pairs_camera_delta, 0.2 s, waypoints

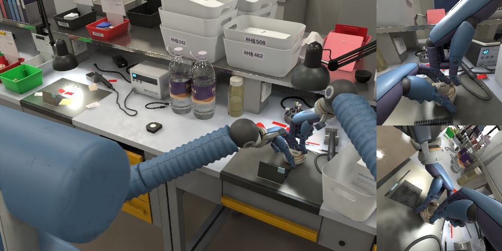R 363 74 1231, 10 86 50, -68 -31 67, 0, tips 16 36 143, 15 56 142, 6 34 80, -9 32 68. L 340 100 1264, 67 68 31, -27 61 -75, 64, tips 15 0 143, 24 -78 142, 6 -80 142, -9 -34 59. Camera 810, -4 -83 -55

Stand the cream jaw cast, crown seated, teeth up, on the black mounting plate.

R: position x=+0 y=+4 z=+2 rotation rx=-0.1 ry=-0.1 rz=+0.1 thumb thumb_x=-1 thumb_y=+0 thumb_z=-1 index index_x=+0 index_y=-1 index_z=-1 middle middle_x=+0 middle_y=+0 middle_z=-2 ring ring_x=+0 ring_y=+0 ring_z=+0 | L: position x=+0 y=+0 z=+0 rotation rx=-0.1 ry=+0.1 rz=-0.1 grip=-15 thumb thumb_x=+0 thumb_y=-26 thumb_z=+3 index index_x=-1 index_y=+16 index_z=-3 middle middle_x=-1 middle_y=+16 middle_z=-4 ring ring_x=-1 ring_y=-2 ring_z=-1
